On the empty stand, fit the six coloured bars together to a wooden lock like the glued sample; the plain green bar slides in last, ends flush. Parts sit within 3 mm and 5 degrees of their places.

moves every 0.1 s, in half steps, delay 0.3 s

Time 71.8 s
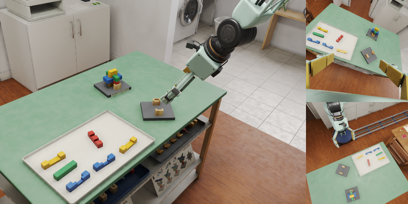C535 R536642483461583540549481585176e612470407

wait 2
R497502501
R493506505499498497500
R489510508500496496500
R484512510499494493500
R480514514499492493500
R474520516497490492500
R471524519497488492500
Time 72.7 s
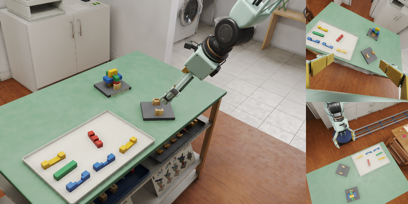C535 R535643484462584539547480586176e610471409

R467524517498486490500
R463528517498486490500
R455530518496484489500
R452532516496482489500
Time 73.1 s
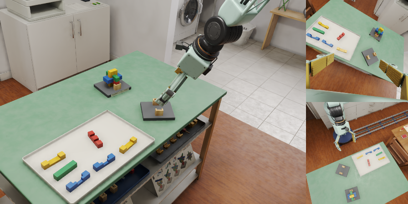C535 R529648487465587535538479590176e604476414

R449534517495480491500
R446536514495478493500
R440538513493476492500
R437536509492476494500
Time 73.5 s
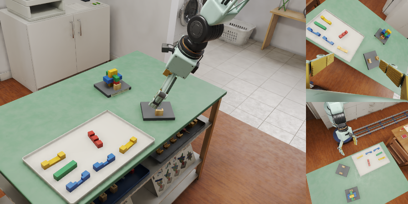C535 R520654491469591528525479595176e595482422

R437536507492474494500
R435538506493474496500
R432538502492472498500
R434536499490472502500
